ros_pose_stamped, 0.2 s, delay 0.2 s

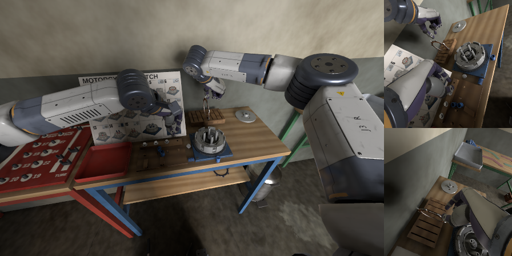R 684 -203 1006, 38 5 -93, 1 -100 -5, 4, tips 15 33 125, 16 60 125, 6 44 74, -10 40 66, -21 39 60. L 511 -17 977, 0 -1 -100, -74 67 0, 2, tips 15 -34 125, 16 -59 126, 7 -44 74, -10 -40 66, -22 -39 60. Base. Camera 134 -14 1307, 74 -13 -65, -18 -98 0
right_pose: {position: {x: 0.6844, y: -0.2035, z: 1.0064}, orientation: {x: -0.981, y: 0.001, z: -0.191, w: 0.025}}
right_gripper: {position: 0.0041}
right_thumb: {thumb_x: 0.0151, thumb_y: 0.0329, thumb_z: 0.1245}
right_index: {index_x: 0.0158, index_y: 0.0602, index_z: 0.1255}
right_middle: {middle_x: 0.0061, middle_y: 0.0439, middle_z: 0.0744}
right_ring: {ring_x: -0.0099, ring_y: 0.0400, ring_z: 0.0662}
right_little: {little_x: -0.0214, little_y: 0.0392, little_z: 0.0596}
left_pose: {position: {x: 0.5107, y: -0.0167, z: 0.9766}, orientation: {x: 0.406, y: -0.914, z: 0.003, w: 0.001}}
left_gripper: {position: 0.0021}
left_thumb: {thumb_x: 0.0147, thumb_y: -0.0343, thumb_z: 0.1247}
left_index: {index_x: 0.0156, index_y: -0.0592, index_z: 0.1255}
left_middle: {middle_x: 0.0067, middle_y: -0.0438, middle_z: 0.0744}
left_ring: {ring_x: -0.0099, ring_y: -0.0398, ring_z: 0.0655}
left_little: {little_x: -0.0216, little_y: -0.0390, little_z: 0.0597}
base: {forward: 0.0000, left: 0.0000, turn_left: 0.000}

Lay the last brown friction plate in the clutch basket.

right_pose: {position: {x: 0.6892, y: -0.2046, z: 0.9975}, orientation: {x: -0.981, y: -0.004, z: -0.193, w: 0.015}}
right_gripper: {position: 0.0039}
right_thumb: {thumb_x: 0.0153, thumb_y: 0.0328, thumb_z: 0.1250}
right_index: {index_x: 0.0160, index_y: 0.0610, index_z: 0.1257}
right_middle: {middle_x: 0.0058, middle_y: 0.0439, middle_z: 0.0747}
right_ring: {ring_x: -0.0099, ring_y: 0.0400, ring_z: 0.0667}
right_little: {little_x: -0.0214, little_y: 0.0393, little_z: 0.0601}
left_pose: {position: {x: 0.5103, y: -0.0174, z: 0.9768}, orientation: {x: 0.406, y: -0.914, z: 0.003, w: 0.001}}
left_index: {index_x: 0.0155, index_y: -0.0591, index_z: 0.1255}
left_middle: {middle_x: 0.0066, middle_y: -0.0437, middle_z: 0.0745}
left_ring: {ring_x: -0.0099, ring_y: -0.0398, ring_z: 0.0659}
left_little: {little_x: -0.0212, little_y: -0.0391, little_z: 0.0595}
base: {forward: 0.0000, left: 0.0001, turn_left: 0.000}
